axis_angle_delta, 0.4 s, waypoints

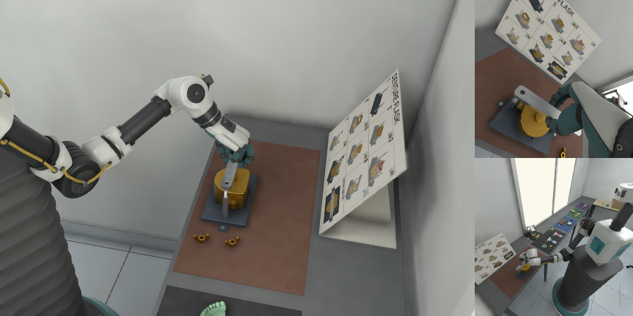R 538 -279 142, 0 0 -100, 57 -82 0, 21, tips 15 30 124, 23 67 125, 6 67 125, -10 43 56, -22 42 51. Base. Camera -143 -955 999, 54 52 -66, 72 -69 4

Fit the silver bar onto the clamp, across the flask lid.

position: 0.0 0.2 -0.2; rotation: -0.11 0.00 0.99 0.2; gripper: 0.7; thumb: 0.1 1.4 -0.5; index: -0.1 -0.7 -0.2; middle: 0.0 -0.7 -0.3; ring: 0.0 0.0 0.0; little: 0.1 -0.1 0.1
base: 0.0 0.0 0.0
